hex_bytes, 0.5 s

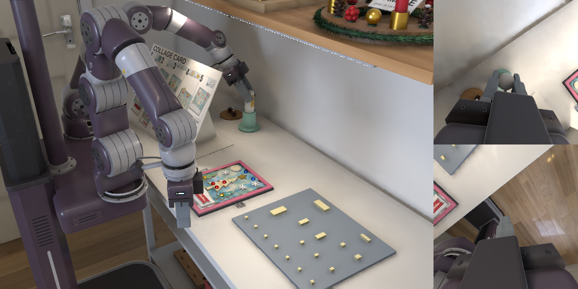R -86 597 745, 1 100 1, 8 1 -100, 0. L 100 592 1414, 53 83 -16, -28 -1 -96, 31. Base. Camera 1495, -1 48 88, 100 3 0

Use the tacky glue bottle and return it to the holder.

800800800800800800FFF7B780086F7FD7F9800725800800800
